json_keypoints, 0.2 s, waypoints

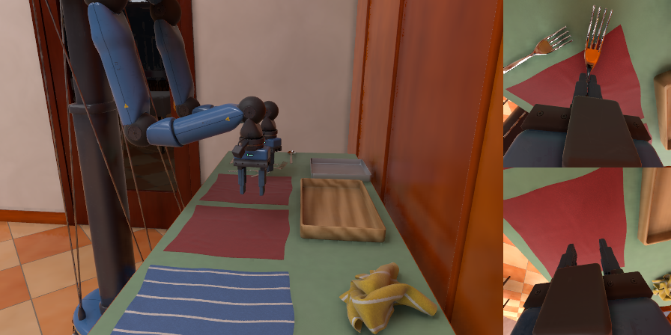R 460 -222 108, 0 0 -100, 100 -8 0, 45. L 466 185 50, 0 0 -100, 78 -63 0, 7. Base. Camera 597 -1183 468, -14 95 -29, 99 14 -1
{"right": {"points": [459.7, -222.0, 228.4, 427.5, -219.5, 108.4, 492.2, -224.7, 108.5]}, "left": {"points": [465.8, 184.8, 169.6, 476.5, 176.9, 49.6, 455.7, 193.6, 49.6]}, "base": [0.0, 0.0, 0.000]}

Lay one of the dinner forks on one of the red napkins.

{"right": {"points": [459.6, -222.1, 228.8, 427.5, -219.5, 108.8, 492.2, -224.7, 108.9]}, "left": {"points": [459.4, 137.8, 168.9, 471.4, 133.0, 48.9, 448.6, 142.6, 48.8]}, "base": [0.1, 0.2, 0.000]}
